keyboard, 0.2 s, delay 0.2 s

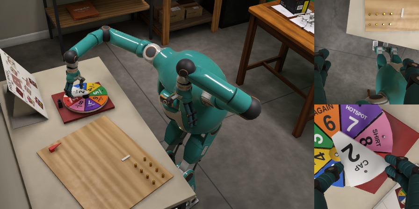R -428 1310 1563, -2 100 -1, -52 -2 -85, 74, tips 0 -50 146, 12 40 147, -12 41 147. L 127 1014 1082, 0 100 0, -61 0 79, 126, tips 0 75 145, 12 -74 147, -12 -74 147. Base. Camera 1426, 2 67 75, 100 -3 0

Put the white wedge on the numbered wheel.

R> a16 f14 w20 e6 x15
